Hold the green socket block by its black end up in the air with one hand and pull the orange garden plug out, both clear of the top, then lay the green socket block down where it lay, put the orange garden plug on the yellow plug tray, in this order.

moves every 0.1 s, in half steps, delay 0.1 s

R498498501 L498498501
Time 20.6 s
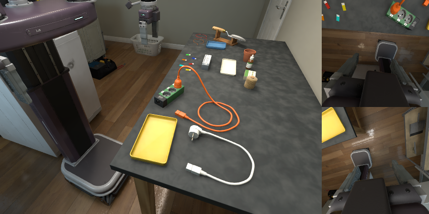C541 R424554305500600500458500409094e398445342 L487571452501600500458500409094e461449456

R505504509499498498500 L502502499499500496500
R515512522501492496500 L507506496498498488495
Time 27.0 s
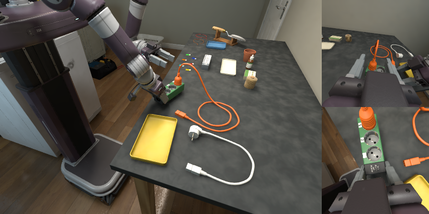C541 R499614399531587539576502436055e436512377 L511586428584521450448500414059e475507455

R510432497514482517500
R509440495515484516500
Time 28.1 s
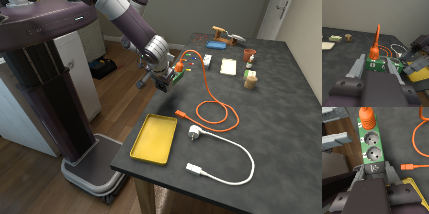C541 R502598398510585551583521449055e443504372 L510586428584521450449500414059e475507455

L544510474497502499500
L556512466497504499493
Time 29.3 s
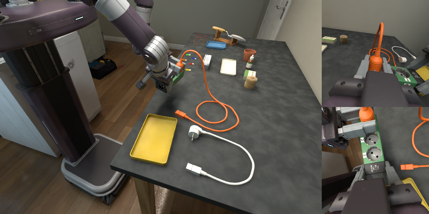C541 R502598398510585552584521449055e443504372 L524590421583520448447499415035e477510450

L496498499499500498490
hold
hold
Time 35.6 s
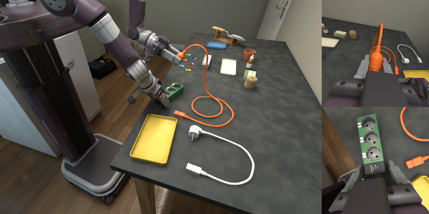C541 R499620399532587538576500435076e436516378 L522581422583542464461499408036e473488443

L487506504516496533500
R494488495 L487504504516496533500
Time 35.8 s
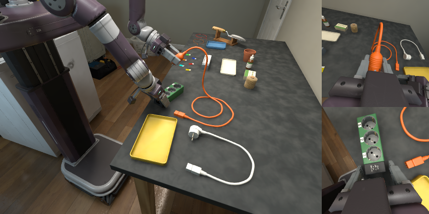C541 R499620399532587538576500435076e436516377 L521582423579553468463499407036e472482442

R490476488 L487504504515498535500
R481456479 L486504502513498536500
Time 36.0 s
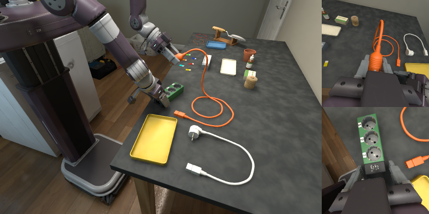C541 R498619399532587538576500435076e436515377 L520583423572564473464500407036e471477441

R473440468501502502506 L485504505513498536500
R466436452499508504500 L485502505513500534500
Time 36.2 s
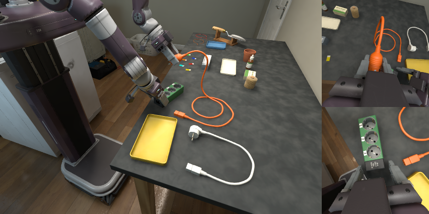C541 R497615397532587538576500435076e435511376 L519583424563574476465500406036e470473441

R460442437498514507506e484428469 L485502505513500534500e499484503
R457450428499518509500 L487502504513500536500
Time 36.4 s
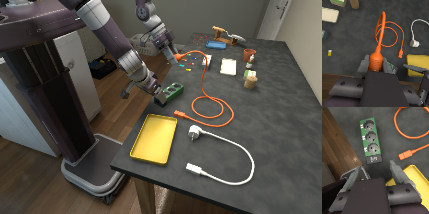C541 R494608392533587537574501432082e432503374 L517584424553582480465500406036e470469441

R458454425499518509505 L485502505513500536500
R459458429499518509500 L484502503513500536500
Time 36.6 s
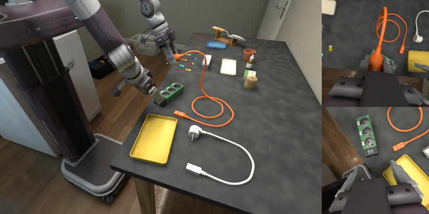C541 R489602384533588534569502428088e430496370 L516584425543589484465500406036e470467442

R462460437499516509500 L484500503513500534500
R471472453498512507500 L487500504510500526500
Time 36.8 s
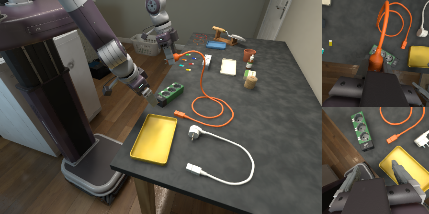C541 R485598377533589531564504423093e427490367 L515585425531594488465500406036e471467441

R480482470497508505500 L491500505508500519500
R490490486
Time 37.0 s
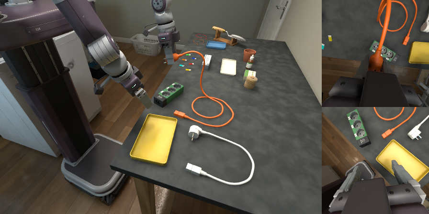C541 R482595371532590530560505420093e425486364 L513585425521597492465500406036e471467441

hold
R498500501501500502500
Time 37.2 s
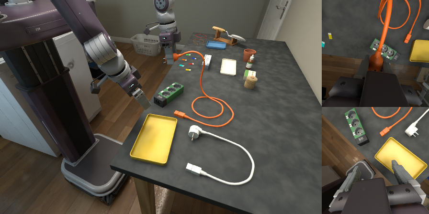C541 R481594370532591528559505419093e425484364 L513585426517598494465500406036e472467441

hold
L496498501501500502500
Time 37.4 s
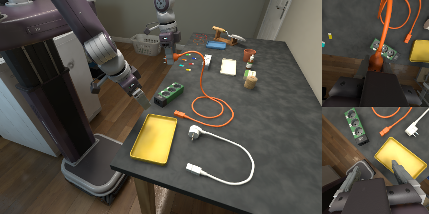C541 R481594370531591529559505419093e425484363 L513585426517598494465500406036e472467441

hold
hold
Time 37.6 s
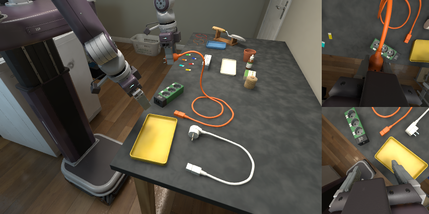C541 R481594370531591529559506419093e425485363 L513585426517598494465500406036e472467441

R492494488500504500500 L496502487500502500500
R483490474499508503500 L490506468499504503500
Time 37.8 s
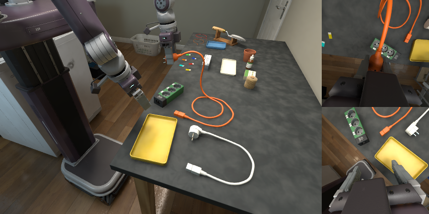C541 R481594370531591529559506419093e425485363 L513585426516598494465500406036e472467441

R471484453499512504500 L484510442499504503500
R460480433498516507500 L480514420499506503500
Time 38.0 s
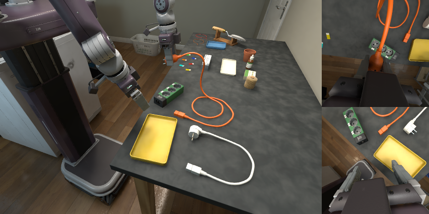C541 R479593367531591528556506418093e424483362 L512586423516599494464500407036e472468439

R452476419499522509500 L477518405499508503500
R448474413497524511500 L472520398499510504500
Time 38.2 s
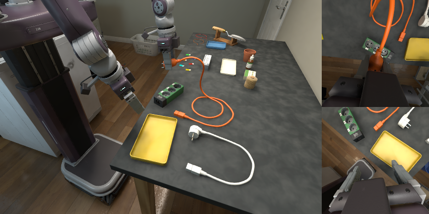C541 R476591360530592525551507414093e422481359 L511587415515599493462499407036e471470433

R448474413497524511500 L472520398497508505500
R448474413497522511500 L475520399497508505500
